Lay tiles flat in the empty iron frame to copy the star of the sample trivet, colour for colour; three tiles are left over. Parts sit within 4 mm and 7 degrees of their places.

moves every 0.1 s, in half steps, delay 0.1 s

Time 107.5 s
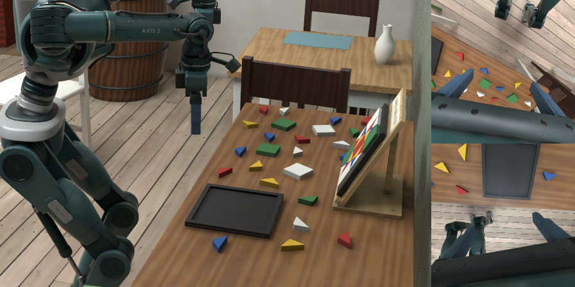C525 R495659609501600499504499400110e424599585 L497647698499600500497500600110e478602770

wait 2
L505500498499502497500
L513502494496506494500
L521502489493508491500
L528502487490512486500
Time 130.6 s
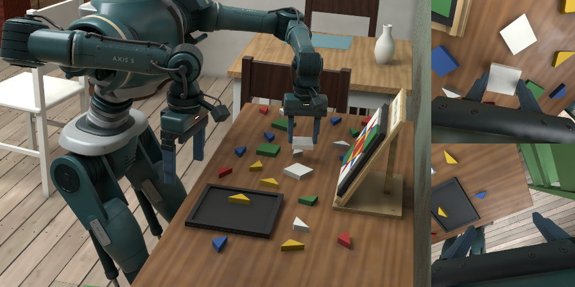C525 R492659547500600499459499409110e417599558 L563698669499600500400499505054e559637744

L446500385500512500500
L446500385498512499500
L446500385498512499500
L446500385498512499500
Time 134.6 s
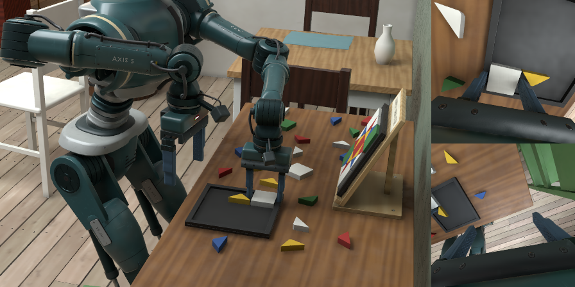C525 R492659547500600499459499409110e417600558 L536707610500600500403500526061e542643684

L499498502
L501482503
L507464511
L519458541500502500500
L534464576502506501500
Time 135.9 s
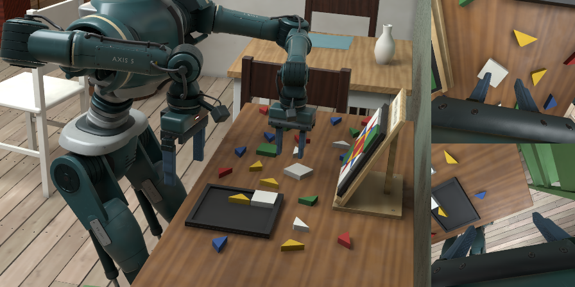C525 R492659547500600499459499409110e417600558 L555698654500600500408500538046e560637729

L550500614502508501500
L550502614502510501500
L550500616500510500500
L550500616500510500500
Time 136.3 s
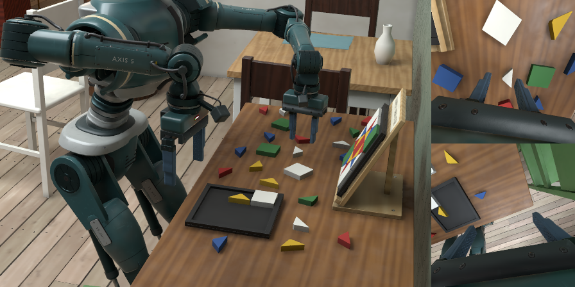C525 R492659547500600499459499409110e417600558 L566698679500600500410500544046e558636753

L550500614503510499500
L550500614503510499500
L550500614500508500500
L550500614500508500500
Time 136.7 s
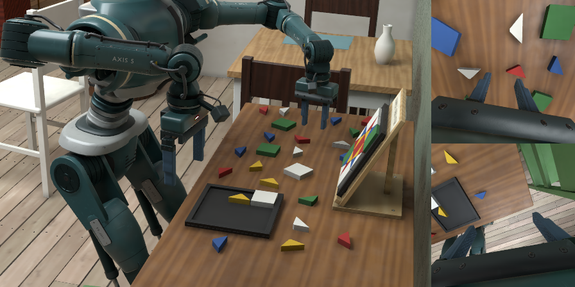C525 R492659547500600499459499409110e417600558 L577698703500600500414500551046e549634773

L550500614502510501500
L550502614502510501500
L549506607500510500500e467488537
L543512594501508498500
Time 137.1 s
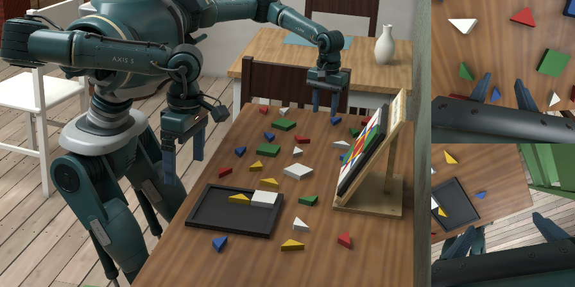C525 R492659547500600499459499409110e417600558 L588699728500600500418500557046e540633785

L529520566
L515526535502502501500
L506518513
hold
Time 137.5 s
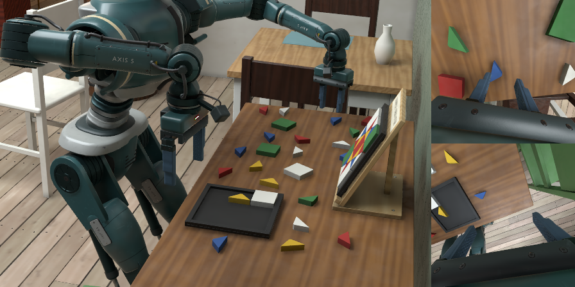C525 R492659547500600499459499409110e417600558 L594702742500600500420500560046e537632788

hold
hold
hold
L504504495498502499492
L510512491
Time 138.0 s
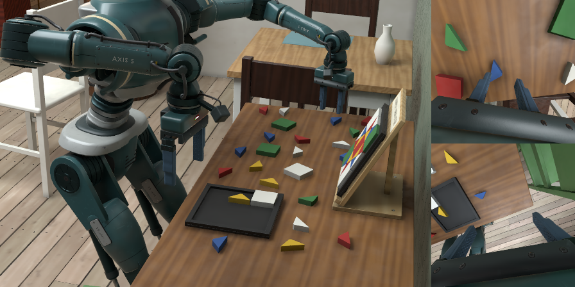C525 R492659547500600499459499409110e417600558 L595703743500600500420500560046e537632788

L513520488
L512524490501502498500
L507522492501502498500
L503516499500500500481
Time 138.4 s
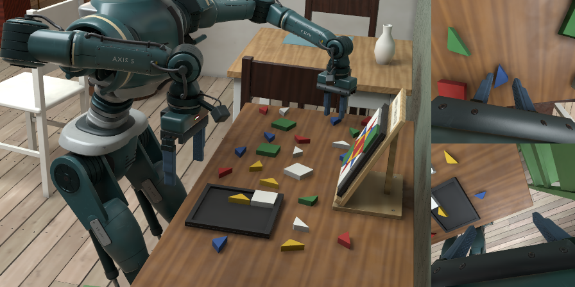C525 R492659547500600499459499409110e417600558 L597708740501600500421501561038e540634786

hold
L500502500
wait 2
L500498500
L500492500
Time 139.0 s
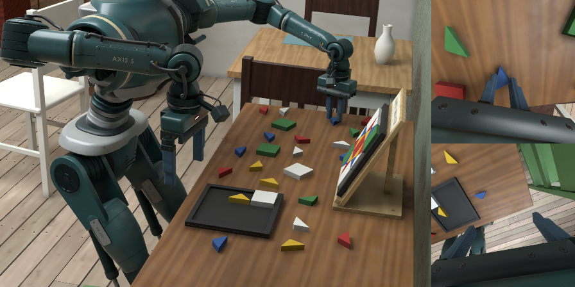C525 R492659547500600499459499409110e417600558 L597709740500600500421501561024e540634785

L499476497
L495462490
L479456463500496500500
L461458431500494500500
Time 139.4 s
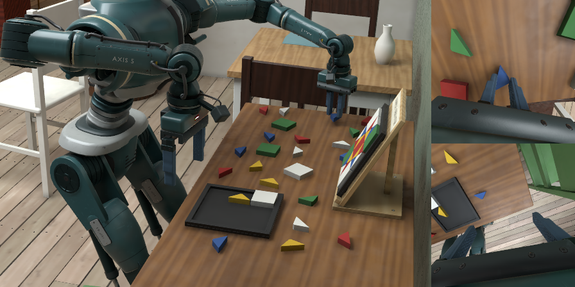C525 R492659547500600499459499409110e417600558 L597705739500600499421501561024e540633786

L447472404500492500500
L441490394500490500500e529498466
L439498391499490502500
L439500391499490502500
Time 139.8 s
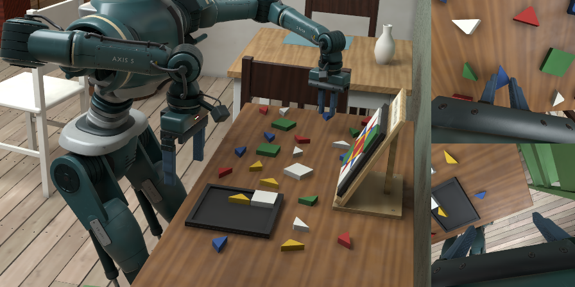C525 R492659547500600499459499409110e417599558 L587699721501600500417501556024e543632782

L438500390499490502500
L438500388500490500500
L440500389500490500500
L439502391498490499500e536506417
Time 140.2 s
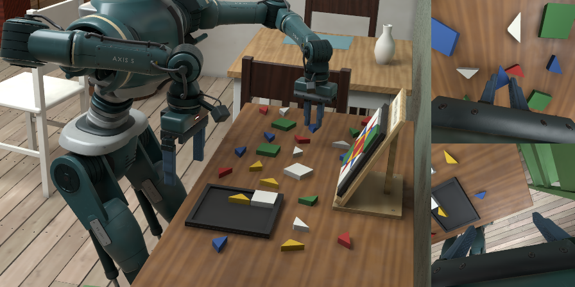C525 R492659547500600499459499409110e417599558 L573698698500600500414500550024e551634769

L438500390497490501500
L438500390499490502500
L439500391500490500500
L439500391498490499500
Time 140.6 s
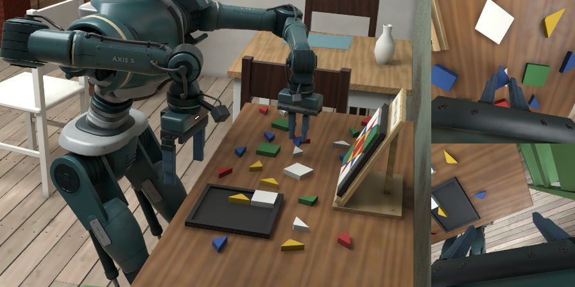C525 R492659547500600499459499409110e417600558 L560698674500600500410500544024e559636749

L438500390498490499500
L438500390500492500500
L439500391500492500500
L439500391497490501500
